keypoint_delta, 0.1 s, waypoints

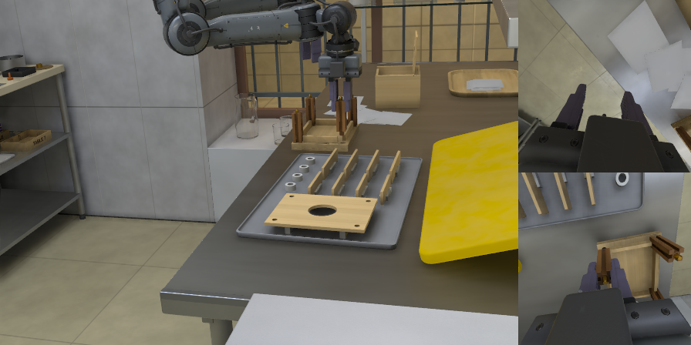R 169 410 1560, -1 100 0, -96 0 29, 21. L 135 381 2066, 0 100 1, 40 0 -92, 56. Base. Camera 523, -2 34 94, 100 7 0

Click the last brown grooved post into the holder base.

R504502506480500506520500494 L500500499500500501500500501 B500500500
